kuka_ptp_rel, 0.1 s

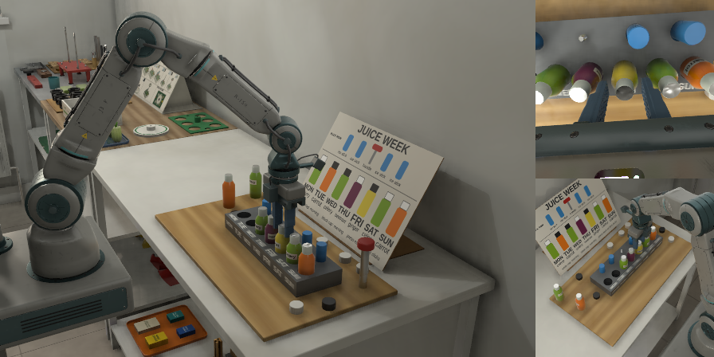R joints 18 26 -3 106 2 47 -23, 516 -172 951, 1 0 -100, 1 -100 0, 40. Torso joints 508. Base. Camera -107 -1207 1576, 45 80 -38, 87 -49 1

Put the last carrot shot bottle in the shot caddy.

PTP_REL {A1 -0.16, A2 -0.54, A3 -0.02, A4 -0.24, A5 -0.06, A6 0.77, A7 0.19}
